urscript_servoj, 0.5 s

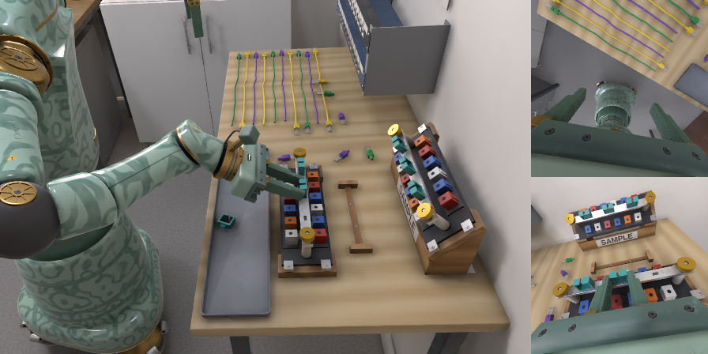R joints 67 85 -72 129 29 -68 -73, 550 -424 85, 85 -24 -47, -27 -96 1, 27. L joints 136 21 -99 101 -94 105 -136, 455 50 228, 0 0 -100, 0 -100 0, 110. Torso joints 206. Camera 360 -968 625, 18 72 -67, 96 -27 -4
servoj([1.1620, 1.4851, -1.2572, 2.2442, 0.5058, -1.1910, -1.2750]) # right
rq_move(192) # right
servoj([2.3707, 0.3599, -1.7310, 1.7696, -1.6417, 1.8383, -2.3676]) # left
rq_move(0) # left
set_torso([0.206])

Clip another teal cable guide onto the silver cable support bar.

servoj([1.1823, 1.4945, -1.2400, 2.2541, 0.5884, -1.1993, -1.3204]) # right
rq_move(255) # right
servoj([2.3742, 0.3611, -1.7291, 1.7715, -1.6408, 1.8403, -2.3672]) # left
